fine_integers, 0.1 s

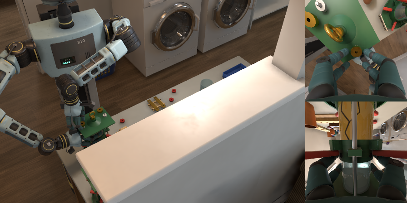R 415 -36 155, -15 97 -21, -99 -15 0, 68, tips 19 -42 131, 19 43 131, -19 38 131, -19 -38 131. L 415 -101 243, 0 0 -100, 89 -46 0, 32, tips 18 24 131, 19 -24 131, -19 -23 131, -19 23 131. Base. Camera 1429 -202 1343, -64 29 -71, 42 91 -2
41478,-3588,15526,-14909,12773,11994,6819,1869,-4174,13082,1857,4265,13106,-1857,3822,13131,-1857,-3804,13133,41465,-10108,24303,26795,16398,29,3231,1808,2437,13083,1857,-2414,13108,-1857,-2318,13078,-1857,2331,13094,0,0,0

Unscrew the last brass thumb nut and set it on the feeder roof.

41472,-3604,15565,-14872,12746,12024,5330,1767,-761,12457,2257,-734,11404,-1457,-779,11331,-1457,797,11433,40799,-9598,24281,29791,10003,26,2409,1808,2037,13083,1857,-1915,13107,-1857,-1911,13077,-1857,1824,13094,-17,-12,0
